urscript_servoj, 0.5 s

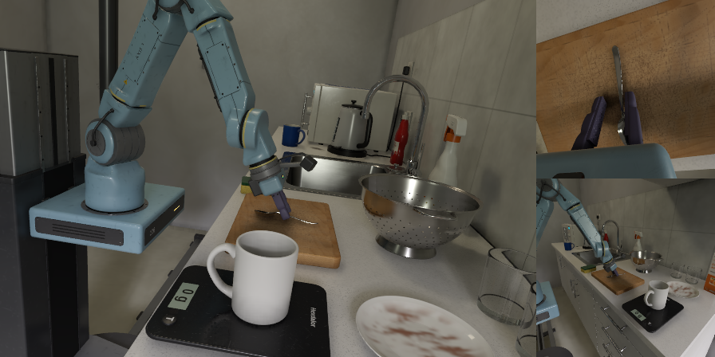R joints 21 23 -1 127 77 13 77, 518 -152 39, 50 -1 -87, 0 -100 1, 28. Torso joints 508. Camera 539 -901 322, -8 96 -27, 99 12 11
servoj([0.3742, 0.4069, -0.0254, 2.2086, 1.3381, 0.2313, 1.3431])
rq_move(155)
set_torso([0.508])

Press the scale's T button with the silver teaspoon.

servoj([0.2086, 0.2408, -0.2662, 2.2140, 0.8458, 0.4040, 1.7382])
rq_move(20)
